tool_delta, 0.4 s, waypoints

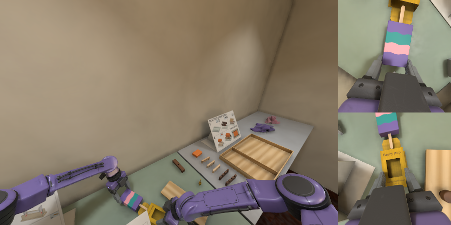R -32 673 306, -53 82 23, 39 0 92, 55. L -253 670 403, 27 96 -12, -40 0 -91, 64. Base. Camera 1585, 0 39 92, 100 0 0

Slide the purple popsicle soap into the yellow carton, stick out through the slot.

R497499504500499500500 L526501529500511500494 B500500500
